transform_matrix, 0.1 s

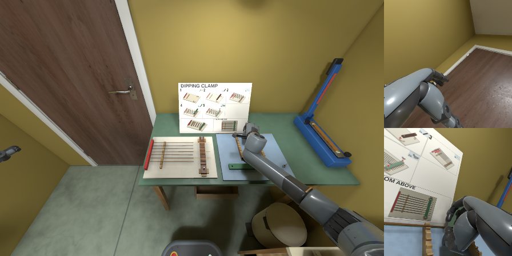R 686 -311 42, 42 1 -91, 80 -48 37, 2, tips 17 33 107, 25 59 109, 6 44 74, -13 40 66. L 340 483 393, 99 -10 10, -8 -97 -24, 96, tips 17 13 122, 29 -106 123, 6 -107 125, -18 -107 121. Base. Head 0 46. Camera 156 0 649, 69 0 -73, 0 -100 0
right matrix: 0.427 0.800 0.421 0.686 0.880 -0.475 0.010 -0.311 0.209 0.366 -0.907 0.042; gripper: 0.002; thumb: 0.017 0.033 0.107; index: 0.025 0.059 0.109; middle: 0.006 0.044 0.074; ring: -0.013 0.040 0.066
left matrix: -0.122 -0.077 0.990 0.340 -0.232 -0.967 -0.103 0.483 0.965 -0.242 0.100 0.393; gripper: 0.096; thumb: 0.017 0.013 0.122; index: 0.029 -0.106 0.123; middle: 0.006 -0.107 0.125; ring: -0.018 -0.107 0.121
base: 0.000 0.000 0.000
head: 0.001 0.798

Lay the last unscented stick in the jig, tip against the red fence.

right matrix: 0.428 0.799 0.423 0.686 0.880 -0.476 0.009 -0.310 0.208 0.368 -0.906 0.042; thumb: 0.017 0.032 0.107; index: 0.024 0.059 0.109
left matrix: -0.123 -0.077 0.989 0.340 -0.233 -0.967 -0.105 0.483 0.965 -0.243 0.101 0.394; index: 0.029 -0.106 0.124
